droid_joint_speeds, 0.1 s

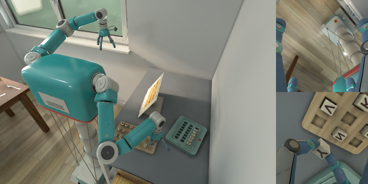R joints -54 25 50 129 56 -99 -14, 9 -562 77, 0 -1 -100, 97 -25 1, 19, tips 0 -16 123, 93 0 111, 0 17 123, -94 0 110. L joints 113 23 -63 70 -71 107 -14, 418 -16 457, 0 0 -100, 0 -100 0, 126, tips 0 73 123, 73 0 123, 0 -73 123, -73 0 123. Torso joints 563. Base. Camera -476 -656 894, 70 30 -65, 39 -92 0

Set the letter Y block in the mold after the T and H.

[0.46, 0.27, 0.05, -0.33, -0.12, -0.20, 0.72, 0.97, 0.000, 0.000, 0.000, 0.000, 0.000, 0.000, 0.000, 0.000, 0.000, 0.000, 0.000, 0.000, -0.01, 0.02, 0.00, 0.03, 0.00, 0.00, 0.01, 0.00, 0.000, 0.000, 0.000, 0.000, 0.000, 0.000, 0.000, 0.000, 0.000, 0.000, 0.000, 0.000, 0.000, 0.000, 0.000, 0.00]
